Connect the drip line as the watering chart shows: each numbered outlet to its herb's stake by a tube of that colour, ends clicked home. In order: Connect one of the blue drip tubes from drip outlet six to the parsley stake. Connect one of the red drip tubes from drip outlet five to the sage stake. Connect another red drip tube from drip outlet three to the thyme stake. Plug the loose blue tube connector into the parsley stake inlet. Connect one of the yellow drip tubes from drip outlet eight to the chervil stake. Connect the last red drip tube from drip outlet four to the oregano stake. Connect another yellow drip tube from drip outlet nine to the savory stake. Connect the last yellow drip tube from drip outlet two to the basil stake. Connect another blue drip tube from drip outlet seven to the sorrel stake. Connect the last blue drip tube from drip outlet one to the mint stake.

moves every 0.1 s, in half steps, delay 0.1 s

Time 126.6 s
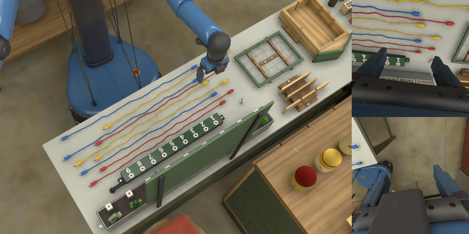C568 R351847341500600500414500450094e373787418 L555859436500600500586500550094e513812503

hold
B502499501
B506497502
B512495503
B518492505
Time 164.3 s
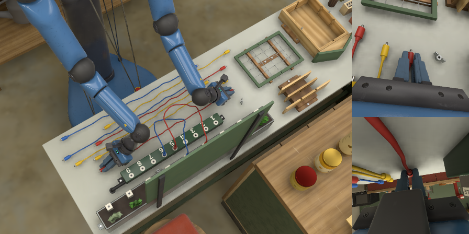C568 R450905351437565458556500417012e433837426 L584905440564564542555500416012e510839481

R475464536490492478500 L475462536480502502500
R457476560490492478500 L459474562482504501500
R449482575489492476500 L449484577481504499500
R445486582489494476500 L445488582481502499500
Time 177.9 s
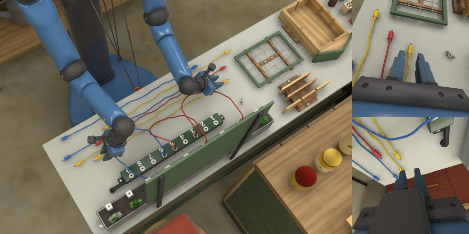C568 R455880357467593484537497407018e424841428 L570896448564564542555500417026e500846495

R535490484512518469500
R537494483510518470500
R537498485510518470500
R537502485508520469500
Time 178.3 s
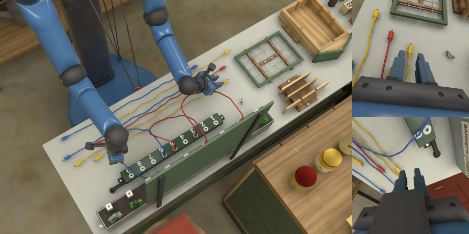C568 R463879353488599496523499403018e425838421 L570896447564564542555500417026e500846495

R537506485504520470500
R537510485501520468500
R537514485499520469500
R537518485499520469500
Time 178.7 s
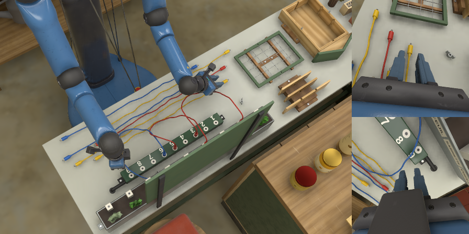C568 R471880349512599499507498400018e424837418 L570896447564564542555500417026e500846495

R537522485498522470500
R537526485498522470500
R538526487499520467500
R537524485497520468500
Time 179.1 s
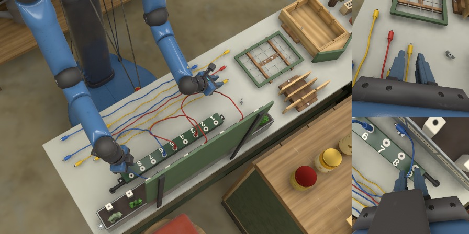C568 R480886346534594494490498401018e422838419 L570896447564564542555500417026e500846495

R534524486498520471500
R530522487499518475500
R517512493498510486500
hold
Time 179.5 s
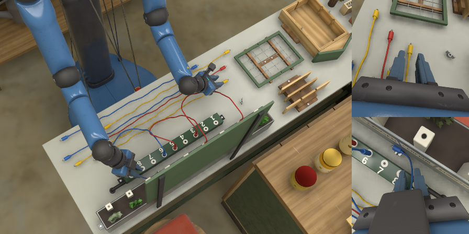C568 R487891343551585488476501403018e420839421 L570896447564564542555500417026e500846495

hold
hold
R500500500
R506508498499500498497
R514522498
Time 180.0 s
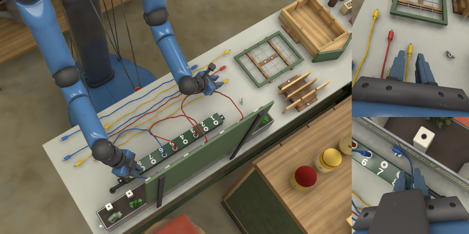C568 R487891343551585487476500403018e419840421 L570896448564564542555500417026e500846495

R520532496
R521536494
R517532495
R510522497
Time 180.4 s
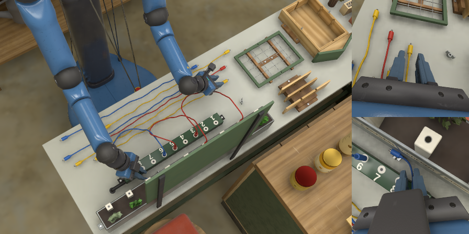C568 R491897342552585487476500403015e422838419 L570896447564564542555500417026e500846495

R506514498
R506516498500500500484
hold
hold
